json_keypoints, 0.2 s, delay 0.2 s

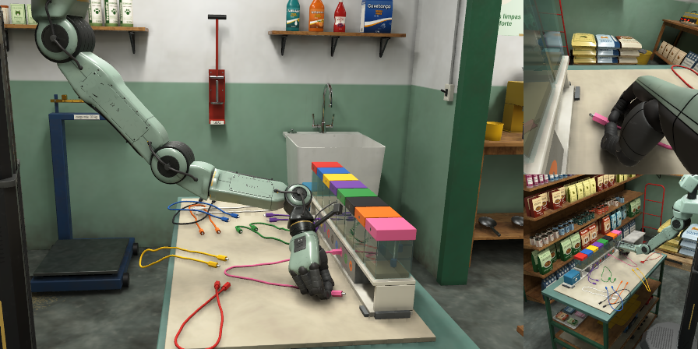R 620 -440 9, 34 -33 -88, -69 -72 0, 0, tips 23 47 127, 25 66 130, 8 54 76, -13 52 67. Base. Camera 31 -1440 595, 37 90 -24, 93 -37 2
{"arm": {"points": [579.0, -400.9, 114.6, 627.0, -432.8, 8.8, 613.2, -447.3, 8.9], "thumb": [23.4, 46.8, 127.4], "index": [25.0, 66.1, 130.0], "middle": [7.9, 53.8, 76.3], "ring": [-13.4, 51.9, 67.5]}, "base": [0.0, 0.0, 0.000]}

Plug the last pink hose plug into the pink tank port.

{"arm": {"points": [577.9, -402.3, 132.3, 625.6, -433.9, 26.4, 611.8, -448.4, 26.4], "thumb": [27.3, 72.8, 110.2], "index": [31.0, 41.1, 112.0], "middle": [7.9, 53.8, 75.3], "ring": [-13.4, 52.0, 67.4]}}
